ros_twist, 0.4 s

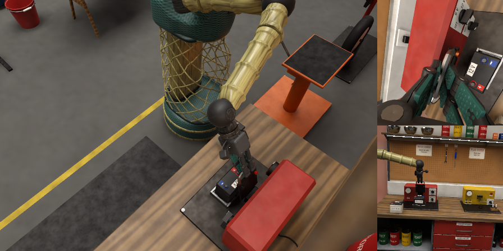R 815 -698 270, 59 0 -81, -81 0 -59, 11. Camera 965 -1154 1171, -38 41 -83, 73 69 1

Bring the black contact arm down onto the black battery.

twist: {linear: {x: -0.141, y: 0.002, z: -0.106}, angular: {x: 0.00, y: -0.24, z: 0.00}}
gripper: {position: 0.007}
